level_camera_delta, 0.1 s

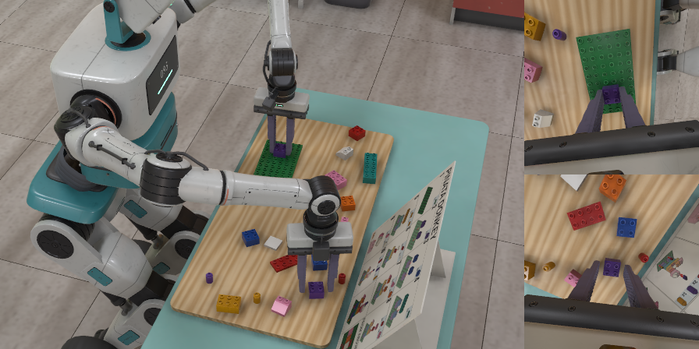R 113 1308 1134, 0 100 0, 100 0 4, 49. L 46 1310 1594, 0 100 0, -97 0 24, 30. Base. Camera 1348, 0 66 75, 100 0 0

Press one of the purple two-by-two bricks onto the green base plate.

R500508500500500500500 L500500500500500500490 B500500500
